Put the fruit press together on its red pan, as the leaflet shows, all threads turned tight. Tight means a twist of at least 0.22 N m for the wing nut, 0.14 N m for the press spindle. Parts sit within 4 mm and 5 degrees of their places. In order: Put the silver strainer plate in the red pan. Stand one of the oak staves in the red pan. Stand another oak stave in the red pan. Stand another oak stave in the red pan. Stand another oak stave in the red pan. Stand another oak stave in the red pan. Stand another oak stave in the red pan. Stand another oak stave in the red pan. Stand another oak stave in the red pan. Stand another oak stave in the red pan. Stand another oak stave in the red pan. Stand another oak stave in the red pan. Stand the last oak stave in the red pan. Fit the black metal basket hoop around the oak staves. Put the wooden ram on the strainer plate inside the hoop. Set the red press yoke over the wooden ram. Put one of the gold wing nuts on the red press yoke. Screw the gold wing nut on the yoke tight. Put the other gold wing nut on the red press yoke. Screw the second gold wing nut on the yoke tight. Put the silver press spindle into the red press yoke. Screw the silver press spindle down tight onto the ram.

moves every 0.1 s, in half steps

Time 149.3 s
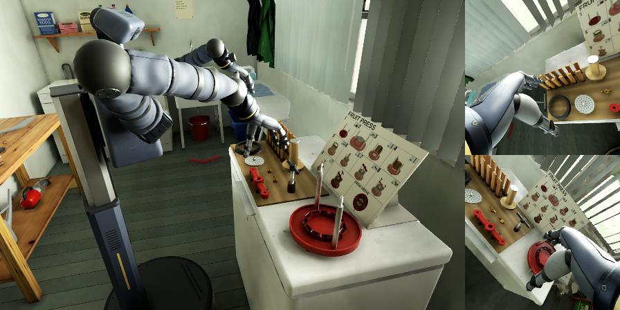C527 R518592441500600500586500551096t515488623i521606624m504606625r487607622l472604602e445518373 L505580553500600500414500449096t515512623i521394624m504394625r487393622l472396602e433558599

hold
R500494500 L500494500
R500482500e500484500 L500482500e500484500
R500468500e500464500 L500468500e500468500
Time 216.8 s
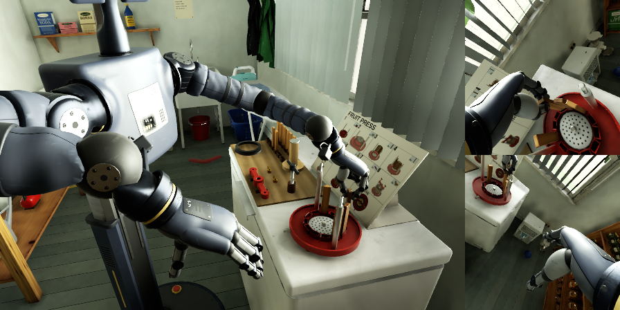C527 R490583326500600500599500517096t515488623i521606624m504606625r487607622l472604602e391515302 L580622420501600500404501526005t515464625i524444625m507445626r490457556l478458551e524576502

hold
hold
L500500500
L500504500503500501500
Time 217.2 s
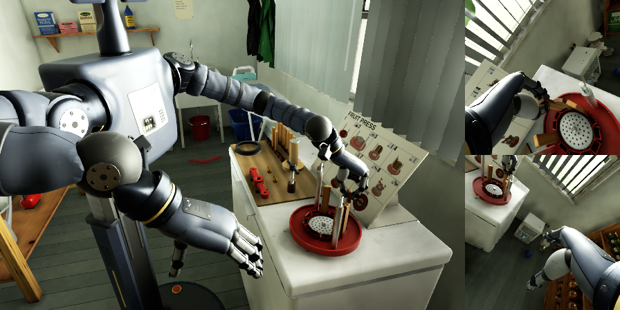C527 R490583326500600500599500517096t515488623i521606624m504606625r487607622l472604602e391515302 L580622420501600500404501526005t515464625i524444625m507445626r490457556l478458551e524577502

L500508500504500501500
L500510500506500500500
L500512500
L502510499
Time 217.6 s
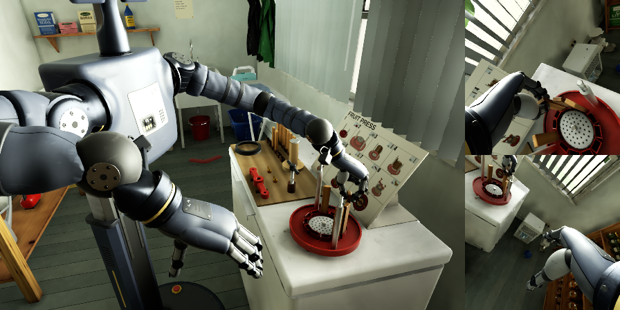C527 R490583326500600500599500517096t515488623i521606624m504606625r487607622l472604602e391515302 L580624420501600504404500526005t515464625i524444625m507445626r490457556l478458551e524577500

L500510500
L500510500
L501512502
L501512502
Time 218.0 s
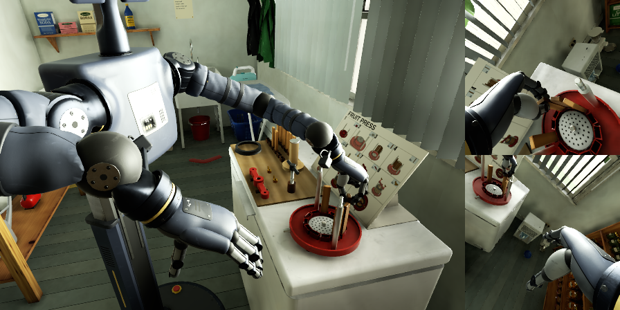C527 R490583326500600500599500517096t515488623i521606624m504606625r487607622l472604602e391515302 L580627420501600504404500526005t515464625i524444625m507445626r490457556l478458551e524578500

L500512500
L498510501
L498510501
L500508500
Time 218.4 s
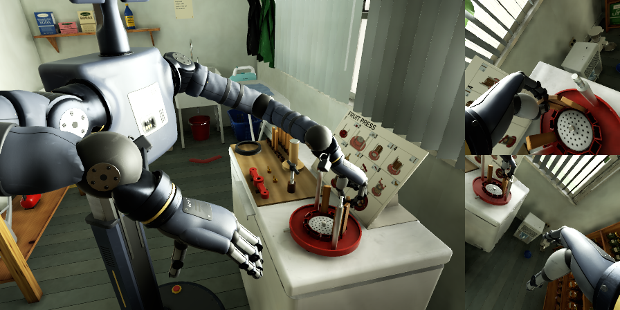C527 R490583326500600500599500517096t515488623i521606624m504606625r487607622l472604602e391515302 L580629421501600504404500526005t515464625i524444625m507445626r490457556l478458551e523579500

L500504500501500502500
Li499506498m499511494
hold
Lt500485495
Lt500493498i499503499m499505498
L500502500t500501500i499500500m500499500
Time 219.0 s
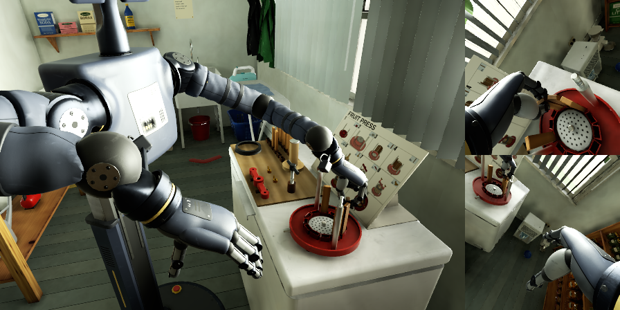C527 R489583326500600500599500517096t515488623i521606624m504606625r487607622l472604602e391515302 L580630420500600504404499526006t515465625i524444625m506445625r490457556l478458551e523579500

Lt500501500i500498500m500498500
Lt500502500i500497500m500497500
L500500500t500503500i500496500m500496500
L500496500t500508500i500492500m500490500r500501502l500501502
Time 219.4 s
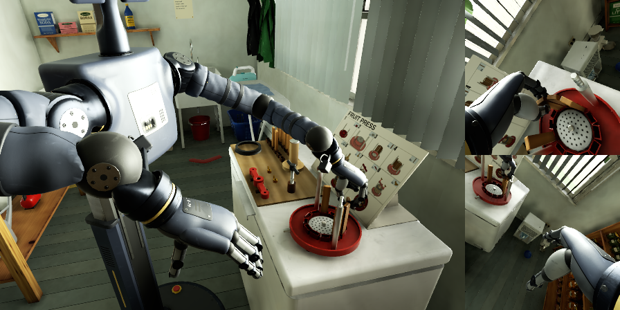C527 R490583326500600500599500517096t515488623i521606624m504606625r487607622l472604602e391515302 L580630420500600504404499526013t515468625i524440625m506441625r490457556l478458551e523579500

L500484500t500506500m500492500r500503504l500501503
L501466502i500495500r500502506l501502505
L500448519r500500504l501501503
L501438546497502499500t501500500r500500503l501502504
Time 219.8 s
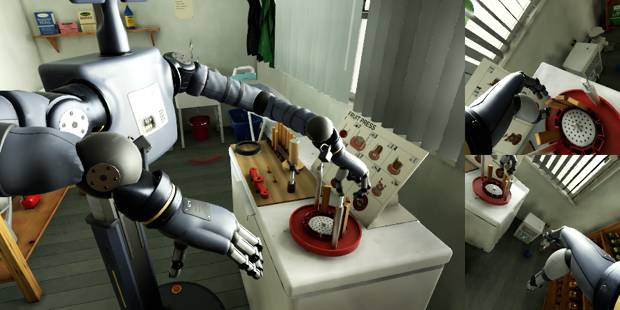C527 R490583325500600500599500517096t515488623i521606624m504606625r487607622l472604602e391515302 L580623422500600504404499526024t515473625i524434625m506434625r490459562l478460555e524577502

L502436569r500500502e494462570
L501436582496502501500r500500502l501501503
L496448588494502502500r500500502l500500502
L489462592r500500502
